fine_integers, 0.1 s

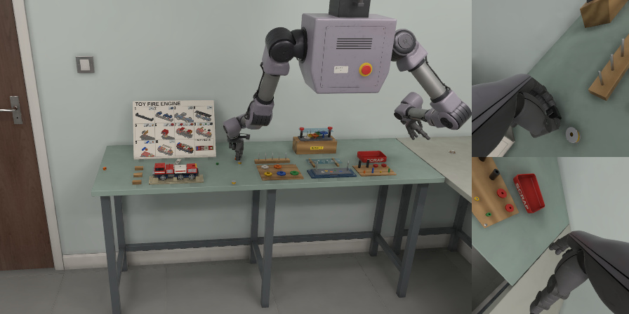R 321 -551 192, -23 -61 -76, 95 2 -30, 96, tips 15 -12 123, 26 105 124, 5 106 125, -16 106 122, -40 102 103. L 559 288 19, 0 0 -100, -94 35 0, 21, tips 15 -29 124, 22 -65 125, 5 -65 125, -12 -41 57, -27 -39 53. Base. Camera -1591 606 934, 91 -13 -39, -13 -99 2
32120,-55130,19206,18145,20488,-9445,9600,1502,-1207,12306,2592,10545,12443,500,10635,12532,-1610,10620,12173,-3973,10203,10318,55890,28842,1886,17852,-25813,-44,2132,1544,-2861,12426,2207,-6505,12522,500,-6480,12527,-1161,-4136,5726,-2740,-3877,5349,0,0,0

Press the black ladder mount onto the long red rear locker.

32116,-55126,19207,18145,20489,-9445,9600,1499,-1201,12307,2592,10539,12445,500,10631,12533,-1610,10615,12175,-3972,10200,10320,55729,28966,3482,17851,-25809,-49,680,1694,-4152,12053,2161,-5944,12411,500,-5827,12305,-1159,-4225,5550,-2728,-3929,5247,0,0,0
